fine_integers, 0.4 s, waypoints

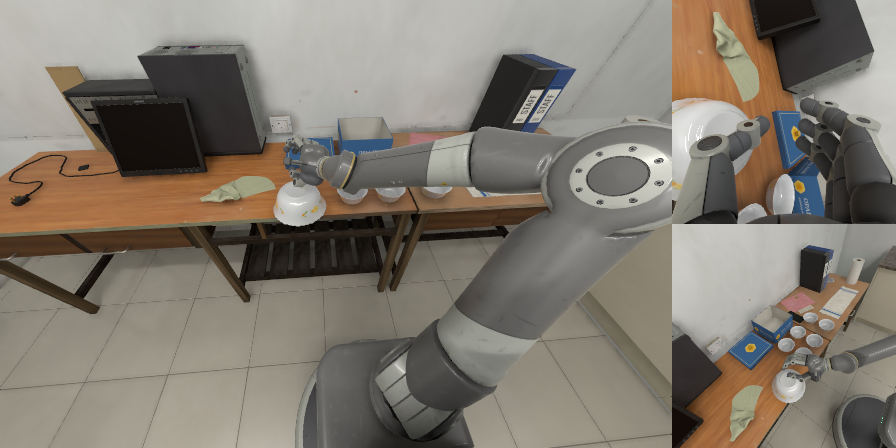R 669 225 957, 78 52 -35, 53 -26 81, 38, tips 0 -32 176, 30 29 178, 0 30 178, -30 29 178. Base. Head -5 48. Camera 19 149 1362, 67 -6 -74, -9 -100 0
66922,22539,95673,16428,17346,16235,3836,0,-3160,17560,3034,2919,17825,0,3005,17823,-3034,2946,17816,0,0,0,-884,8378

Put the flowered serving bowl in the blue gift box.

63753,22248,94375,11600,14695,17763,3856,0,-3186,17611,3034,2928,17840,0,2936,17857,-3034,3014,17851,-2,0,2,-880,8377
